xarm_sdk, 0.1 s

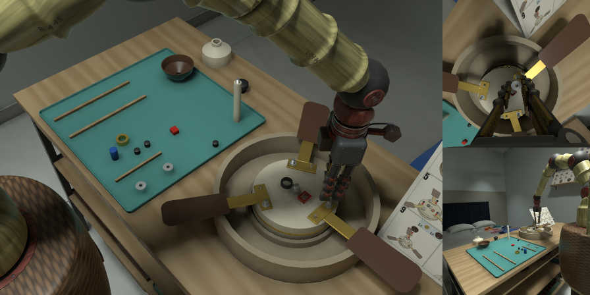R 646 -235 131, 0 1 -100, -61 -79 -1, 23. Base. Camera 134 -542 868, 40 54 -74, 79 -61 -1
arm.set_servo_cartesian([645.6, -234.6, 131.4, -179.6, 0.5, -37.5])
arm.set_gripper_position(149)
base.move(0.0, 0.0, 0.0)

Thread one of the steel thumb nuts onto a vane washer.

arm.set_servo_cartesian([647.3, -243.3, 117.1, -179.8, -0.1, -36.5])
arm.set_gripper_position(0)
base.move(0.0, -0.2, 0.0)
